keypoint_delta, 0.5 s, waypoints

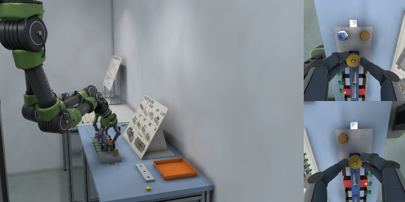R -224 562 1624, -1 100 -1, -93 -1 -36, 26, tips 0 -21 144, 12 21 146, -12 23 146. L -288 562 1833, -1 100 0, 98 1 19, 21, tips 0 19 144, 12 -19 146, -12 -19 146. Base. Camera 1453, 0 21 98, 100 0 0

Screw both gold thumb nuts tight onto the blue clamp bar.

R499499500481500522522501485t500501500i500500500m500500500 L498499498481500476526501525t500482493i500516494m500515495 B500500500
